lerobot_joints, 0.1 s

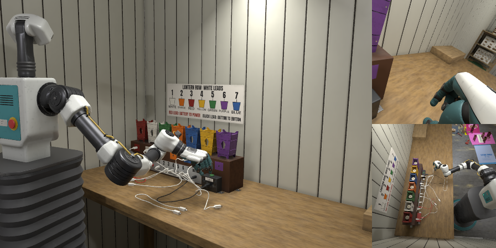R joints -11 51 108 -7 -83 103, 398 -567 130, 32 -25 -91, 12 -94 31, 11, tips 15 28 124, 15 65 125, 7 44 74, -10 40 66, -22 39 59. Torso joints 415. Base. Camera -845 -1107 530, 88 45 -14, 46 -89 0
{"j1.pos": -10.6, "j2.pos": 50.8, "j3.pos": 108.5, "j4.pos": -7.3, "j5.pos": -82.9, "j6.pos": 103.1, "grip.pos": 12, "thumb_x.pos": 14.9, "thumb_y.pos": 28.2, "thumb_z.pos": 124.0, "index_x.pos": 15.1, "index_y.pos": 65.4, "index_z.pos": 125.2, "middle_x.pos": 6.6, "middle_y.pos": 43.8, "middle_z.pos": 74.2, "ring_x.pos": -9.6, "ring_y.pos": 39.9, "ring_z.pos": 65.7, "little_x.pos": -21.7, "little_y.pos": 38.9, "little_z.pos": 59.1, "t1.pos": 415.3, "forward.pos": 0.0, "left.pos": 0.0, "turn_left.pos": 0.0}

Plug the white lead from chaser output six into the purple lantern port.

{"j1.pos": -13.5, "j2.pos": 50.3, "j3.pos": 105.6, "j4.pos": -8.1, "j5.pos": -83.8, "j6.pos": 119.5, "grip.pos": 12, "thumb_x.pos": 15.1, "thumb_y.pos": 28.1, "thumb_z.pos": 124.0, "index_x.pos": 15.2, "index_y.pos": 65.4, "index_z.pos": 125.1, "middle_x.pos": 6.5, "middle_y.pos": 44.0, "middle_z.pos": 74.3, "ring_x.pos": -9.6, "ring_y.pos": 39.9, "ring_z.pos": 65.6, "little_x.pos": -21.2, "little_y.pos": 39.0, "little_z.pos": 59.0, "t1.pos": 415.3, "forward.pos": 0.0, "left.pos": 0.0, "turn_left.pos": 0.0}
